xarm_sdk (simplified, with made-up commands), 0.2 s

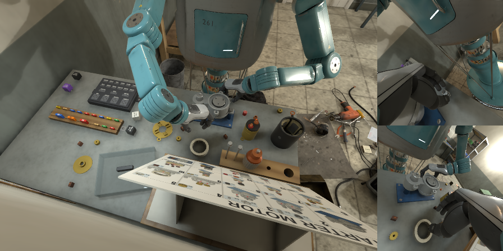R 535 5 132, 0 0 -100, -63 78 0, 35, tips 15 22 124, 21 72 125, 4 72 125. L 297 101 30, -2 -4 -100, 36 93 -5, 21, tips 15 -29 124, 24 -65 125, 7 -66 125. Base. Camera 847 83 668, -49 -16 -85, -26 97 -4
right.set_servo_cartesian([535.3, 4.9, 132.5, -179.9, 0.2, -141.2])
right.set_gripper_position(314)
right.move_thumb(15.1, 21.8, 123.9)
right.move_index(21.1, 72.1, 125.3)
right.move_middle(4.2, 72.3, 125.5)
left.set_servo_cartesian([297.4, 101.3, 30.0, -177.3, -0.1, 158.9])
left.set_gripper_position(186)
left.move_thumb(15.4, -29.5, 123.6)
left.move_index(23.8, -65.5, 124.8)
left.move_middle(6.6, -65.5, 124.8)
base.move(0.0, 0.0, 0.0)

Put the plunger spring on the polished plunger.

right.set_servo_cartesian([535.4, 4.8, 132.5, -179.9, 0.2, -141.2])
right.set_gripper_position(318)
right.move_thumb(15.1, 21.4, 124.0)
right.move_index(21.0, 72.3, 125.3)
right.move_middle(4.2, 72.5, 125.5)
left.set_servo_cartesian([297.3, 101.4, 25.4, -177.3, 0.0, 158.9])
left.set_gripper_position(187)
left.move_thumb(15.4, -28.5, 124.6)
left.move_index(23.8, -65.5, 125.8)
left.move_middle(6.6, -64.3, 125.1)
